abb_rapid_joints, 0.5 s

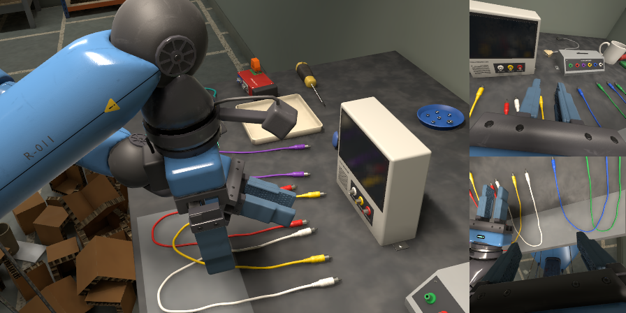R joints -25 8 106 4 -108 -163, 452 -30 217, 8 10 -99, 17 -98 -9, 94. L joints -17 -9 79 99 9 86, 541 107 111, 93 -13 -35, -13 -99 3, 27. Torso joints 832. Camera 504 -416 577, -4 82 -58, 100 0 -8
T_ROB_R: MoveAbsJ [-24.6,7.8,106.5,3.8,-107.8,-163.5], vmax, fine, tool0;
T_ROB_R: g_MoveTo 94.0;
T_ROB_L: MoveAbsJ [-17.4,-9.0,79.4,98.8,9.0,86.1], vmax, fine, tool0;
T_ROB_L: g_MoveTo 26.8;
Set_torso [831.7];

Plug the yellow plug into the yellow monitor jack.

T_ROB_R: MoveAbsJ [-24.7,7.7,106.6,3.8,-107.8,-163.4], vmax, fine, tool0;
T_ROB_L: MoveAbsJ [-26.4,-0.5,67.7,116.6,30.1,79.1], vmax, fine, tool0;
